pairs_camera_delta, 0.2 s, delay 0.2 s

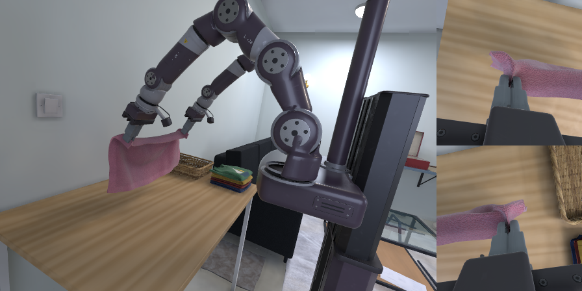R -163 -72 1031, -56 76 33, 39 -11 91, 5. L -302 -27 709, -55 76 35, 40 -13 91, 4. Base. Camera 463, 14 -97 -19

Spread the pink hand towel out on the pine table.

R: position x=+4 y=-1 z=+2 rotation rx=+0.0 ry=+0.2 rz=+0.1 | L: position x=+4 y=-2 z=+1 rotation rx=+0.0 ry=+0.0 rz=+0.1 grip=-1 | base forward=+0 left=+0 turn_left=+0.0
